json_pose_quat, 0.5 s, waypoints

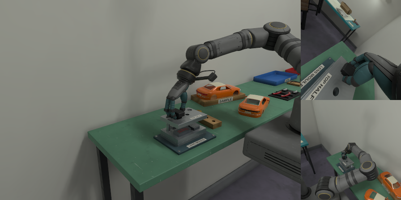R 361 292 99, -2 -1 -100, 1 100 -1, 20, tips 12 21 104, 20 54 105, 5 53 105. Base. Camera -155 762 413, 77 -54 -35, -58 -81 -2
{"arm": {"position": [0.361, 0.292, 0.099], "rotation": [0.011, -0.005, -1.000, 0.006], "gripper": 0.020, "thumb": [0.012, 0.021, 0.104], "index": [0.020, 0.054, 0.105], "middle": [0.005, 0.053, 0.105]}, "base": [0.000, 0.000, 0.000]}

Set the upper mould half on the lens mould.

{"arm": {"position": [0.361, 0.292, 0.086], "rotation": [0.012, -0.005, -1.000, 0.008], "gripper": 0.005, "thumb": [0.015, 0.040, 0.098], "index": [0.018, 0.043, 0.101], "middle": [0.004, 0.045, 0.101]}}
